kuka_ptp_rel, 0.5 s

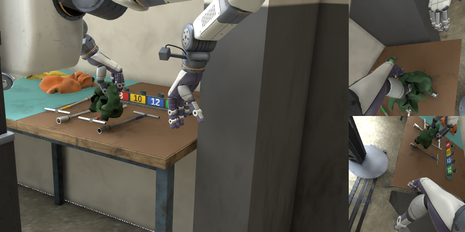R joints -15 102 -16 138 77 -47 -18, 286 -328 102, -13 -37 -92, 35 85 -39, 96, tips 15 -12 123, 21 106 124, 4 106 125, -13 107 122, -28 104 102. L joints 32 24 -61 133 22 -91 36, 360 -15 112, 0 0 -100, -75 66 0, 3, tips 18 -41 123, 21 -60 126, 4 -60 125, -13 -54 122, -28 -55 109. Torso joints 724. Camera -650 -815 439, 83 47 -29, 50 -87 3

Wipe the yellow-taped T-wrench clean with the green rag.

R: PTP_REL {A1 0.13, A2 0.16, A3 -0.14, A4 -0.08, A5 0.25, A6 0.16, A7 -0.19}
L: PTP_REL {A1 -8.16, A2 4.53, A3 -7.66, A4 -2.43, A5 -11.01, A6 10.88, A7 1.04}
L: GRIP(0.0)
